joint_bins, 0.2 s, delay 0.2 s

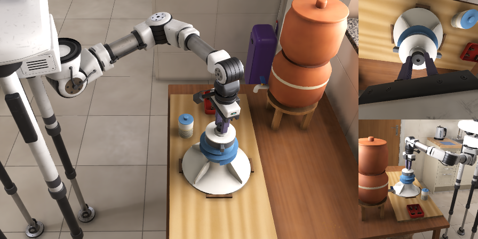R joints -21 100 82 98 79 97 96, 688 -245 237, 0 0 -100, -11 99 0, 29. Torso joints 627. Camera 326 -967 1078, 20 67 -72, 96 -29 1

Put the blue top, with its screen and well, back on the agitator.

128 129 127 128 127 129 128 98 128
